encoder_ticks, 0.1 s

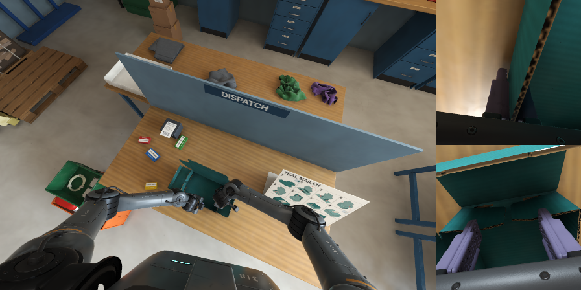R joints 27 14 -85 82 -57 -56 60, 233 -6 887, 0 0 -100, -97 24 -1, 73. L joints 18 34 -89 85 -25 -38 5, 177 115 817, -2 -17 -98, 97 -24 2, 7. Torso joints 707. Base. Head 10 69. Camera 215 10 1815, 36 6 -93, 18 -98 0
2353,2210,1082,2976,1400,1408,2735,73,2252,2429,1033,3013,1759,1615,2104,7,707,0,0,2048,2163,2831

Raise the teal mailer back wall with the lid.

2354,2185,1083,2939,1406,1416,2723,74,2251,2420,1031,2992,1762,1625,2098,0,705,0,0,2048,2163,2831
